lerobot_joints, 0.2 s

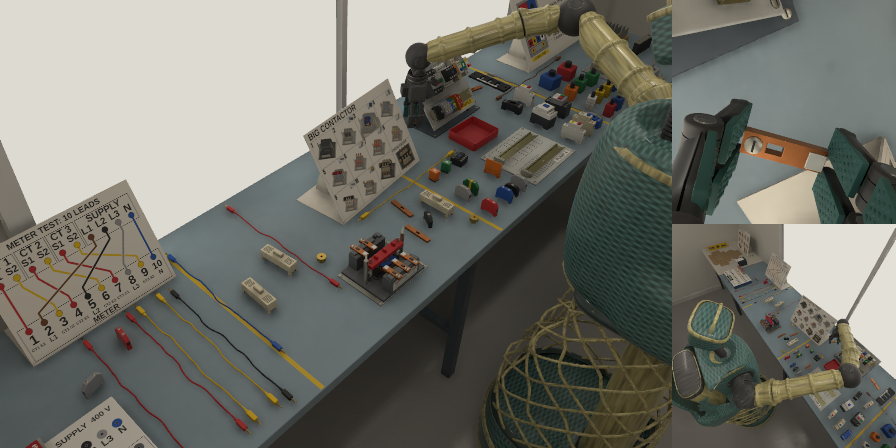R joints 108 28 59 81 -71 -71 -6, 875 -142 104, 1 -1 -100, -79 62 -1, 56. Torso joints 630. Base. Camera -259 1376 1298, 52 -53 -67, -71 -70 0
{"j1.pos": 107.7, "j2.pos": 28.3, "j3.pos": 58.6, "j4.pos": 81.3, "j5.pos": -71.0, "j6.pos": -70.5, "j7.pos": -6.3, "grip.pos": 50, "t1.pos": 629.7, "forward.pos": 0.0, "left.pos": 0.0, "turn_left.pos": 0.0}

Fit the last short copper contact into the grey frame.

{"j1.pos": 111.7, "j2.pos": 31.8, "j3.pos": 58.4, "j4.pos": 88.6, "j5.pos": -70.6, "j6.pos": -71.6, "j7.pos": -3.2, "grip.pos": 45, "t1.pos": 630.1, "forward.pos": 0.0, "left.pos": 0.0, "turn_left.pos": 0.0}
